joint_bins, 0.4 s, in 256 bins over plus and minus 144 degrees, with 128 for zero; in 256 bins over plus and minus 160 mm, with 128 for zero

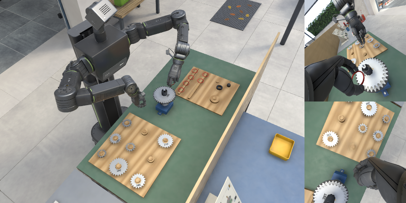R joints 118 42 -111 122 -72 60 -6, 427 -42 197, 14 81 -57, -11 -56 -82, 0, tips 18 57 92, 18 69 105, 4 70 105, -8 27 57, -17 28 51. L joints 107 60 -99 115 115 -56 -19, 451 144 210, -5 -3 -100, -35 94 -1, 37, tips 13 -15 104, 20 -64 106, 5 -64 105, -9 -35 51, -18 -34 47. Torso joints 717. Base. Camera 1067 -626 1259, -45 44 -78, 74 67 -4

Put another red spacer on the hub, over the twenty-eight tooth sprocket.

128 128 128 128 128 128 128 0 128 128 128 128 128 128 128 128 128 128 128 128 128 128 128 126 125 127 130 123 132 133 69 128 128 128 128 128 128 128 128 128 128 128 128 128 128 128 128 128 128 128
